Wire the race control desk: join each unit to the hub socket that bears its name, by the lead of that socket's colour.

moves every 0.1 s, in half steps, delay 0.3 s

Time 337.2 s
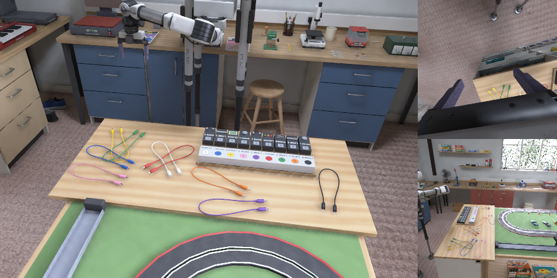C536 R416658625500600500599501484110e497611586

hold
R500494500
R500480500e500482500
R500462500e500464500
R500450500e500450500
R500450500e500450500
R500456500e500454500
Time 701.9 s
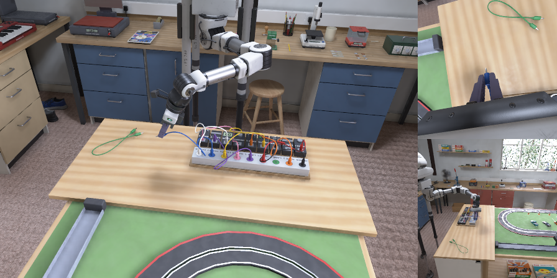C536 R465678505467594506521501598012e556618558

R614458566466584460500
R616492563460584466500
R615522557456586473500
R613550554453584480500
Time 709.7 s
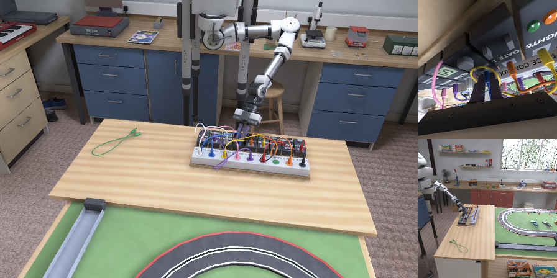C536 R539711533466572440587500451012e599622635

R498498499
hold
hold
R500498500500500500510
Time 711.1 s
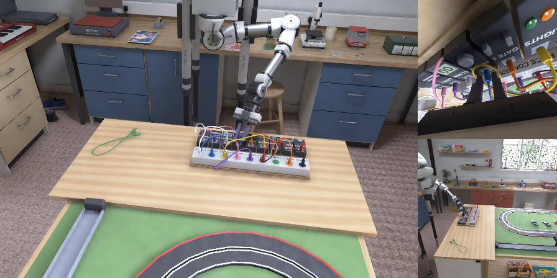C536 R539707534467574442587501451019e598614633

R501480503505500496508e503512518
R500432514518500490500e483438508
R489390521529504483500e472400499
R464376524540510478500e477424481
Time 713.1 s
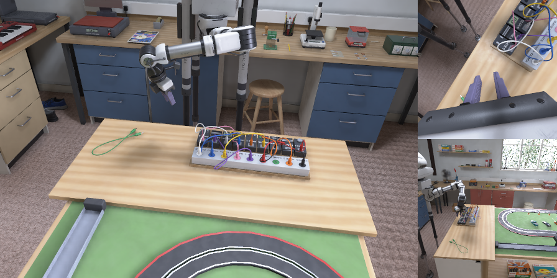C536 R460676549533591525561500420027e529607549

R387576515514508481500
R392582518513506480500
R403590515512504481500
R423594514511502483500
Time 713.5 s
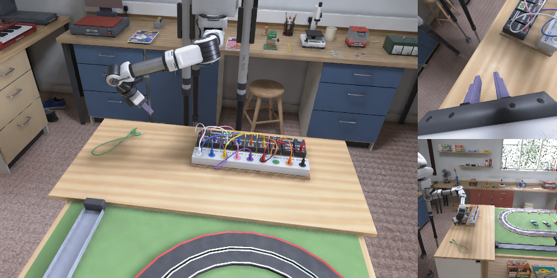C536 R436690552548581533555500417027e495619546

R449588511508500486500
R474570507
R491546504501500498500
R499522502
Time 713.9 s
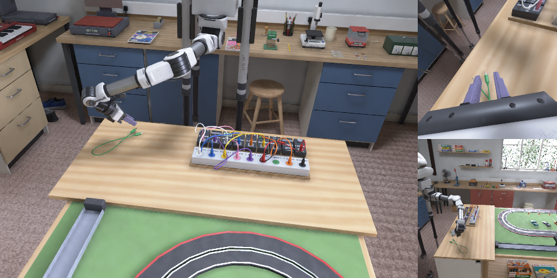C536 R420708556559571538554500416027e470637553

hold
hold
hold
hold
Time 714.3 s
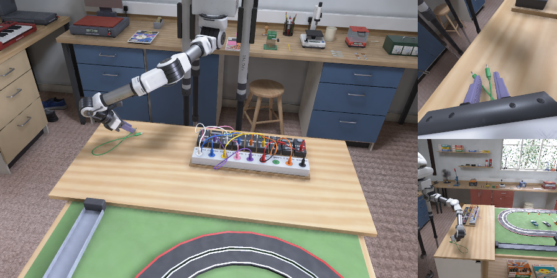C536 R419714556560571538554500416027e467641555

R517514511
R532528520500498500500
R534536521
R520532513
R508526505
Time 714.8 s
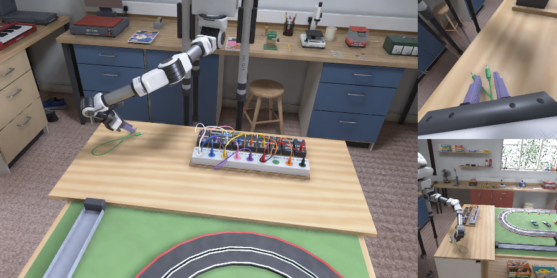C536 R422716558559571538555500416027e470642553

R502520501
R500514500
R500510500
R500506500
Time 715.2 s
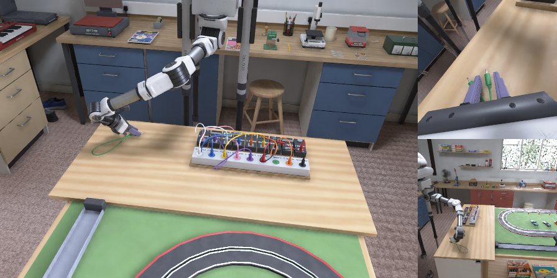C536 R425722560559571539555500417027e472644552

hold
hold
R500504500500500500472
hold
hold
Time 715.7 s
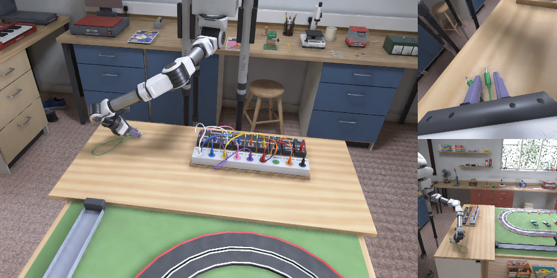C536 R425723560559570539555500417027e472645553

hold
hold
hold
hold
hold
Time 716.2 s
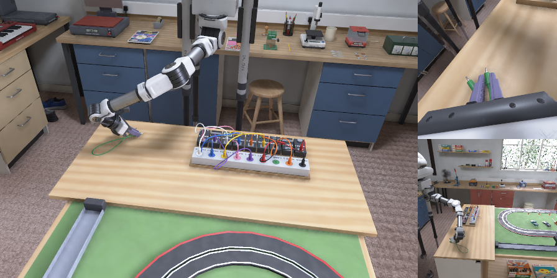C536 R425723560559571539555500417012e472645553

R500500500500490500500
R500494500500480500500e511492493
R500482500500466500500
R499472502500458500500
R498468503499452502500
R496464502500448500500
R493452500500440500500
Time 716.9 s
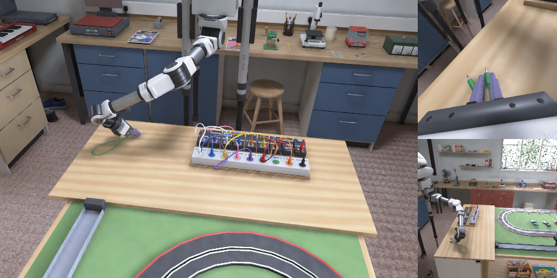C536 R425721560552571548568500427012e477643550

R488438497500432500500
R483420494497420501500
R478408491497410501500e617446483
R477400488497408501500
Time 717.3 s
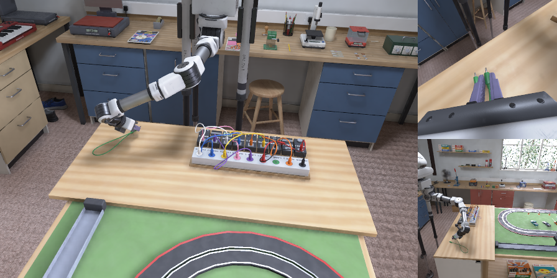C536 R424712560530571564591500457012e491640546

R475394484499410502500
R473386483498414499500e600420510
R472378478498418499500e583406518
R470370477497424498500e566396527
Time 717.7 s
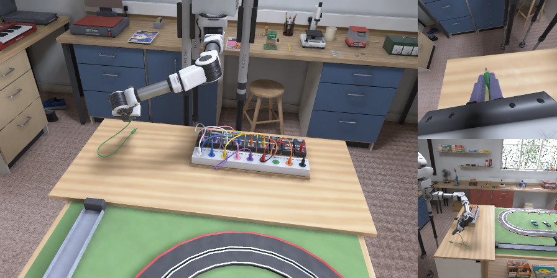C536 R419694558489572568599500516012e513628544

R468364475497428498500e549386535
R468362475498434496500e533396537
R468362475498438496500e526430530
R470362477496442495500e515458521
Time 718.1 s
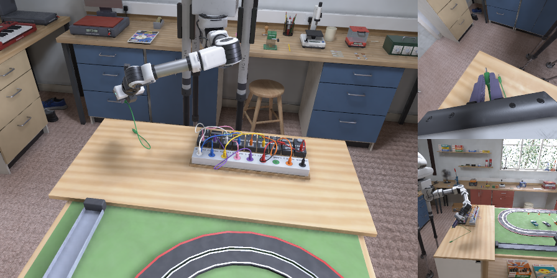C536 R414669554456574551575499566012e527607549

R473362476496446495500e505468515
R476360478497448493500e490466513
R480362478500450493500e479470508
R492376467501450491500e474476505
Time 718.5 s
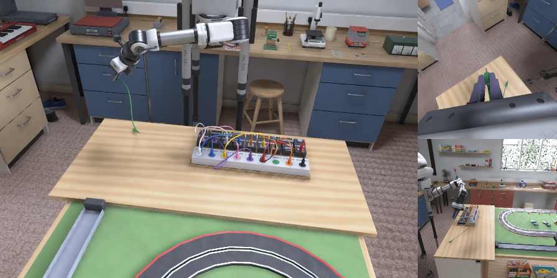C536 R408641549442577527541500591012e530596554

R507392450499450490500e475482503
R520412437501452491500e478496498
R529424431500454493500e478506493
R534434430500456493500e478512491
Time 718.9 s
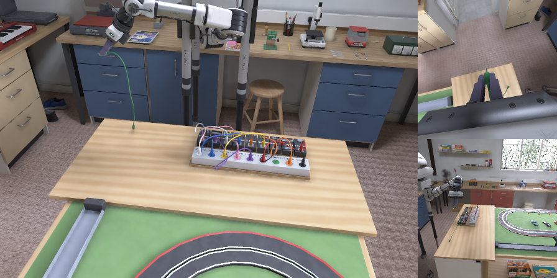C536 R405614544440580505508499600012e526590555

R540436428500456493500e475510491
R552448420501454494500e479510492
R567464403503452492500e492504497
R579486389501454494500e499508494
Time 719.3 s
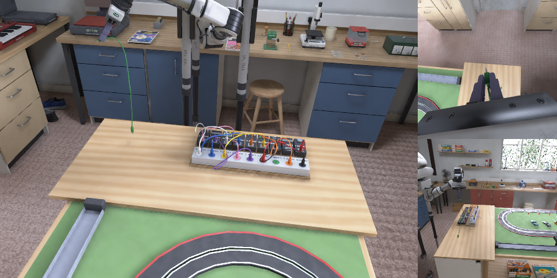C536 R411599530446583487476499597012e521592554

R585498383500458496500e512512496
R587508380500458496500
R588506378499458497500
R583506385499460497500
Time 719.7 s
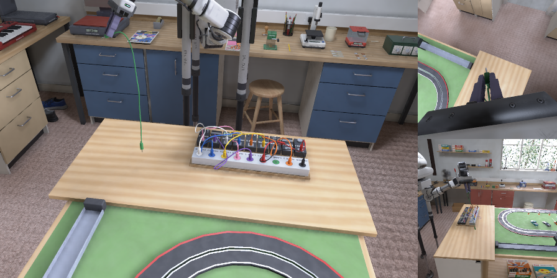C536 R424593510456585473447499585012e521594552

R579504391498464499500
R572504403498468499500
R563504417498472499500
R553504429501476498500
